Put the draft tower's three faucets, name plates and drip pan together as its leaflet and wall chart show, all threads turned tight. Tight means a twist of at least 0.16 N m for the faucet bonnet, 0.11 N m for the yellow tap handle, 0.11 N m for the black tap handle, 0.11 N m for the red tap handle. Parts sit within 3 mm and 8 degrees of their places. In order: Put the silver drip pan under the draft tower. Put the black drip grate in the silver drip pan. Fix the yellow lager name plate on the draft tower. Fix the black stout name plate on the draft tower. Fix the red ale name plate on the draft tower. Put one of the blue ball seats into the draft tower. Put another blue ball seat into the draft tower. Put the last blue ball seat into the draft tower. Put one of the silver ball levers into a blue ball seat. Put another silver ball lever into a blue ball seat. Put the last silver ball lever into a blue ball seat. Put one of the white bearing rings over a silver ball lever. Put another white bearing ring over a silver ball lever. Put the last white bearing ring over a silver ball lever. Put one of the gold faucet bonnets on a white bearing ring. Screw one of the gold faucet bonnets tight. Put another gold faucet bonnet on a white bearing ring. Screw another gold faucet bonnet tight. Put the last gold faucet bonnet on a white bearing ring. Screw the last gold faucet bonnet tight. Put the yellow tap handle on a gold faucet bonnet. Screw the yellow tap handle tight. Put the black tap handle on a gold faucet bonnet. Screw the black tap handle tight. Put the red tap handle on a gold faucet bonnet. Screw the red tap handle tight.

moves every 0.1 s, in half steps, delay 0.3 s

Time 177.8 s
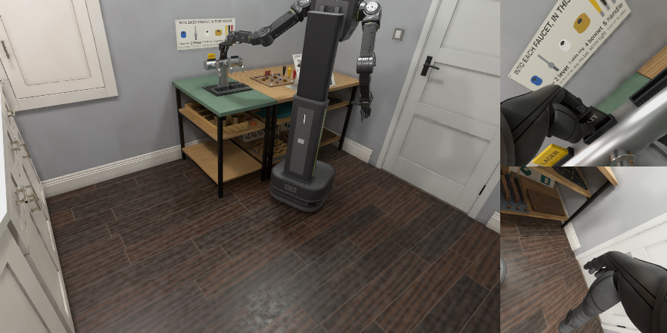C533 R715700721511598484545510589081t513490603i518589604m503590605r489590602l476588586e674596670 L461626836479597513561523424001t514470604i520457605m506456605r492464547l482465543e536580760

L505504497
L505504497498500498500
L502504500488500491500t503480492m499507497
L499504506477500485500
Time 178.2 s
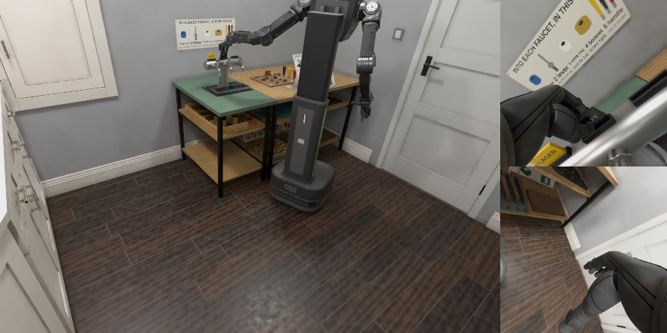C533 R715700721511598484545510589081t513490603i518589604m503590605r489590602l476588586e674596670 L461626835483597516560524424001t514470604i520457605m506456605r492464547l482465543e535579760

L495504511470500479500
L495506513468500477500
L495512511475500482500m498505498
L496516507
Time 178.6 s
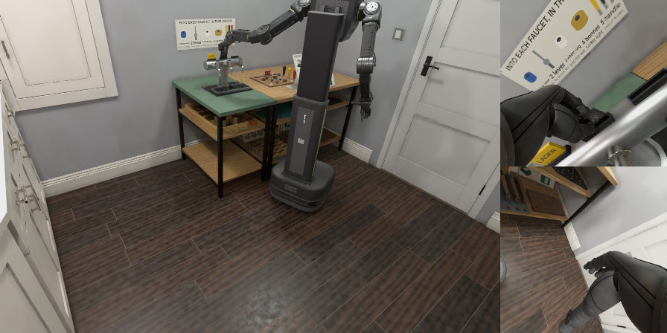C533 R715700721511598484545510589081t513490603i518589604m503590605r489590602l476588586e674596670 L461626836490599507561512422001t514470604i520457605m507457604r492464547l482465543e532575763

L499518504
Li497507497m500506497
hold
hold
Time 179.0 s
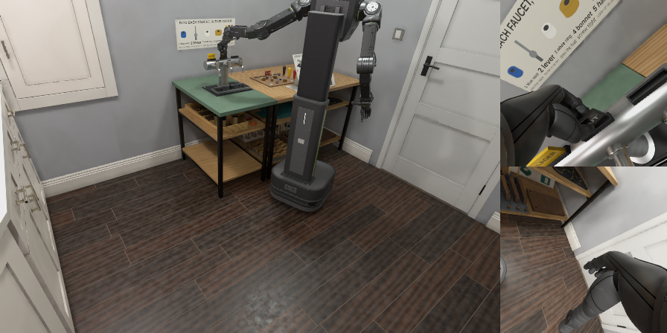C533 R715700721511598484545510589081t513490603i518589604m503590605r489590602l476588586e674596670 L461627836497600497562500421001t513471604i520458604m505457604r492464547l482465543e529572769

L499506504t503479491i499506497m499505498
L500498502
L500490502
L500484502500498502500
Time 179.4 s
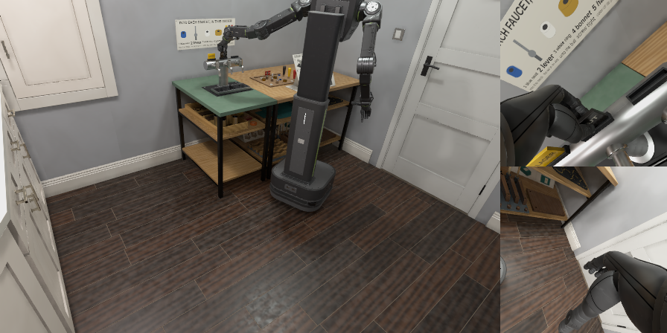C533 R715700721511598484545510589081t513490603i518589604m503590605r489590602l476588586e674596670 L461627836497600497562499421001t513471604i518457604m506457604r492464547l482465543e529572770

L504478499504496511500t502480492i498509497m498507497
L508474493509494523500e521528462
L512472490512492531500t501482493i498511496m499509496e531540452
L512474492513492534500i498512495m499510495
